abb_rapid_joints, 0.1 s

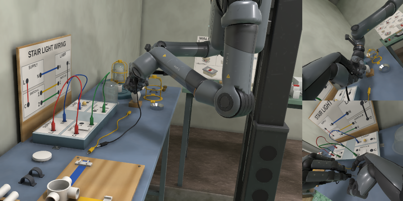R joints -16 43 -17 123 76 -52 45, 393 -122 988, -30 87 -39, 88 9 -46, 11, tips 17 27 108, 26 65 109, 6 44 74, -13 40 66. L joints -7 14 -41 123 44 -49 -36, 387 -103 1019, 14 -50 -85, -31 80 -52, 0, tips 17 -38 124, 24 -58 125, 6 -53 126, -13 -42 57. Torso joints 832. Base. Camera 194 1232 1366, 10 -95 -30, -99 -12 6
T_ROB_R: MoveAbsJ [-15.6,43.5,-16.5,122.6,76.1,-52.2,44.9], vmax, fine, tool0;
T_ROB_R: g_MoveTo 11.2;
T_ROB_R: Set_thumb [16.8,27.1,107.6];
T_ROB_R: Set_index [25.6,65.4,109.0];
T_ROB_R: Set_middle [5.6,44.1,74.0];
T_ROB_R: Set_ring [-13.1,40.3,66.4];
T_ROB_L: MoveAbsJ [-7.4,14.3,-40.6,122.7,43.7,-48.6,-35.8], vmax, fine, tool0;
T_ROB_L: g_MoveTo 0.4;
T_ROB_L: Set_thumb [17.3,-38.4,123.8];
T_ROB_L: Set_index [24.4,-57.7,124.9];
T_ROB_L: Set_middle [5.6,-53.0,125.7];
T_ROB_L: Set_ring [-13.5,-42.1,57.1];
Set_torso [832.5];
Set_base [0.0,0.0,0.0];

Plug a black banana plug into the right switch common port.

T_ROB_R: MoveAbsJ [-16.1,44.3,-14.8,121.0,79.2,-52.7,41.9], vmax, fine, tool0;
T_ROB_R: Set_thumb [16.9,27.3,107.6];
T_ROB_R: Set_index [25.6,65.5,109.0];
T_ROB_R: Set_middle [5.6,44.2,74.4];
T_ROB_R: Set_ring [-13.3,40.3,66.5];
T_ROB_L: MoveAbsJ [-7.0,14.1,-40.7,122.4,43.3,-49.0,-35.4], vmax, fine, tool0;
T_ROB_L: g_MoveTo 0.6;
T_ROB_L: Set_thumb [18.1,-52.8,118.9];
T_ROB_L: Set_index [23.5,-49.9,122.1];
T_ROB_L: Set_middle [5.6,-44.2,121.0];
T_ROB_L: Set_ring [-13.2,-41.3,57.5];
